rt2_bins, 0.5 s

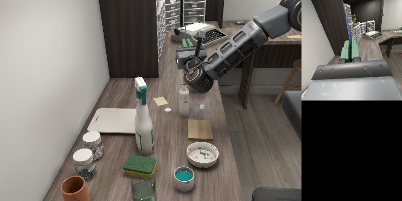R 163 579 310, 93 22 28, 23 -97 0, 5. Camera -785 585 640, 85 12 -51, 11 -99 -5

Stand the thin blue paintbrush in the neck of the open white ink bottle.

0 128 128 93 128 128 128 255
